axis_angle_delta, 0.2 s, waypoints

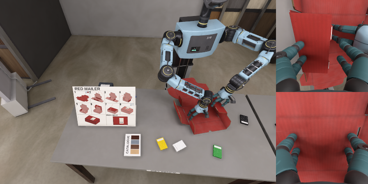R 482 -77 15, 1 0 -100, 0 -100 0, 107, tips 18 -61 132, 19 62 131, -19 62 131, -19 -62 132. L 458 48 113, 0 -23 -97, 0 -97 23, 74, tips 19 44 131, 19 -46 131, -19 -45 131, -19 44 131. Base. Camera 1011 -606 986, -65 10 -75, 16 99 -1

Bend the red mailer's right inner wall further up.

right position: -0.1 -0.2 -1.0; rotation: -0.68 0.73 0.08 0.4; gripper: 9.9; thumb: 0.0 0.3 0.1; index: 0.0 -0.8 0.2; middle: 0.0 -0.8 0.2; ring: 0.0 0.7 0.2
left position: 0.1 1.3 -0.1; rotation: -0.99 0.14 0.00 2.5; gripper: 7.0; thumb: 0.0 0.0 0.0; index: 0.0 0.4 0.0; middle: 0.0 0.2 0.1; ring: 0.0 0.0 0.0
base: 0.0 0.0 0.0
